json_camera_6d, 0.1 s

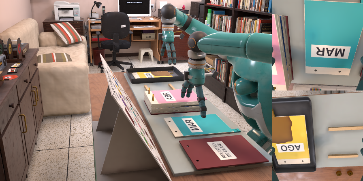R 156 -157 1452, 1 94 35, 18 34 -92, 126, tips 0 -91 135, 12 90 136, -12 91 136. L 209 55 1050, 0 94 35, 17 35 -92, 126, tips 0 92 135, 12 -90 136, -12 -90 136. Base. Camera 488, 0 -94 -34
{"right": {"position": [0.156, -0.157, 1.452], "rotation": [0.984, -0.069, 0.165, 0.179, 0.339, -0.924], "gripper": 0.126, "thumb": [0.000, -0.091, 0.135], "index": [0.012, 0.090, 0.136], "middle": [-0.012, 0.091, 0.136]}, "left": {"position": [0.209, 0.055, 1.050], "rotation": [0.985, -0.057, 0.161, 0.171, 0.348, -0.922], "gripper": 0.126, "thumb": [0.000, 0.092, 0.135], "index": [0.012, -0.090, 0.136], "middle": [-0.012, -0.090, 0.136]}, "base": [0.000, 0.000, 0.000]}

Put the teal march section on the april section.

{"right": {"position": [0.156, -0.158, 1.452], "rotation": [0.984, -0.068, 0.165, 0.179, 0.340, -0.923], "gripper": 0.126, "thumb": [0.000, -0.091, 0.135], "index": [0.012, 0.090, 0.136], "middle": [-0.012, 0.091, 0.136]}, "left": {"position": [0.222, 0.083, 1.028], "rotation": [0.985, -0.062, 0.163, 0.174, 0.348, -0.921], "gripper": 0.126, "thumb": [0.000, 0.091, 0.135], "index": [0.012, -0.090, 0.136], "middle": [-0.012, -0.090, 0.136]}, "base": [0.000, 0.000, 0.000]}
